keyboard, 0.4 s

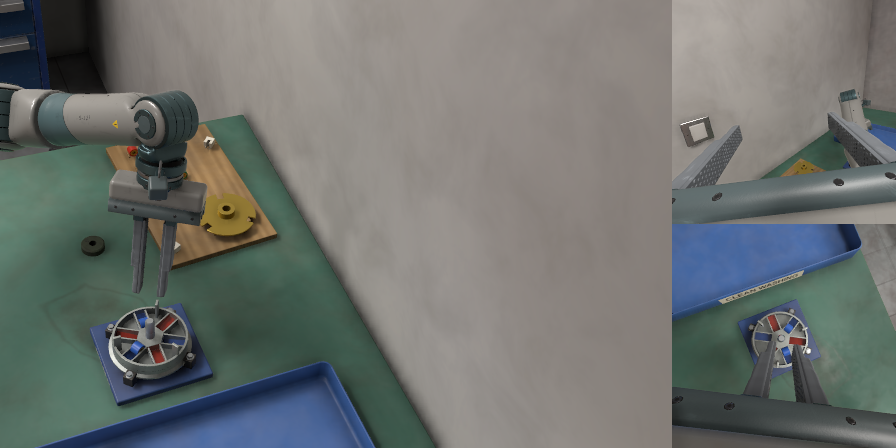R -145 1084 920, -5 94 -33, -100 -2 9, 24. L -419 759 1377, 95 7 -30, -30 -6 -95, 128. Camera 1222, 8 71 70, 99 -12 0

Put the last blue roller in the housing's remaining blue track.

R> d9 r7 w33 k3 q16 l1
